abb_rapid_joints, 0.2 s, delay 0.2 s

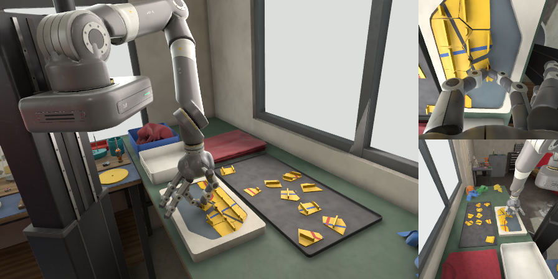R joints -76 75 -33 140 -36 -51 -95, 272 130 70, 0 0 -100, -82 -57 0, 0, tips 0 -13 175, 30 118 163, 0 8 177, -30 118 163. Torso joints 991. Base. Camera 470 -570 560, -20 91 -36, 98 18 -8
MoveAbsJ [-76.1,74.7,-33.0,140.3,-35.8,-51.3,-94.9], vmax, fine, tool0;
g_MoveTo 0.0;
Set_thumb [0.0,-12.8,174.9];
Set_index [30.3,117.7,162.7];
Set_middle [0.0,8.2,177.5];
Set_ring [-30.3,117.6,162.6];
Set_torso [991.4];
Set_base [0.0,0.0,0.0];

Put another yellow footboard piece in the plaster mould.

MoveAbsJ [-75.1,77.6,-31.8,138.2,-33.7,-51.9,-95.7], vmax, fine, tool0;
Set_thumb [0.0,-0.5,169.6];
Set_index [30.3,118.2,162.2];
Set_middle [0.0,-10.9,168.3];
Set_ring [-30.3,118.1,162.2];
Set_base [0.1,0.0,0.0];
